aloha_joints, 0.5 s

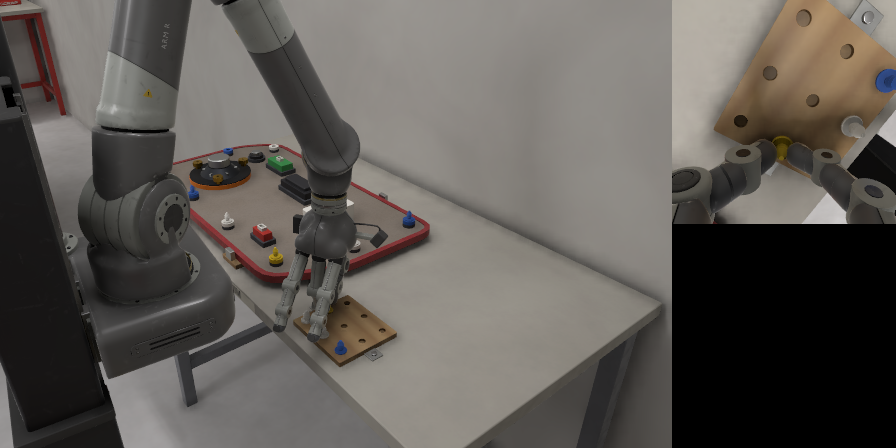R joints -37 15 -39 145 4 33 122, 347 -19 898, -8 -6 -100, -80 -59 10, 7, tips 0 -18 176, 30 120 161, 0 12 177, -30 122 159. Torso joints 762. Base. Camera -52 -757 1516, 43 76 -48, 86 -50 -2
[-0.639, 0.259, -0.680, 2.530, 0.072, 0.577, 2.130, 0.05, 0.000, -0.018, 0.176, 0.030, 0.120, 0.161, 0.000, 0.012, 0.177, -0.030, 0.122, 0.159, 0.762, 0.000, 0.000, 0.000]

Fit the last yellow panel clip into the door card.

[-0.736, 0.166, -0.751, 2.514, -0.091, 0.681, 2.238, 0.00, 0.000, -0.009, 0.172, 0.030, 0.106, 0.172, 0.000, -0.002, 0.171, -0.030, 0.107, 0.169, 0.762, 0.000, 0.000, 0.000]
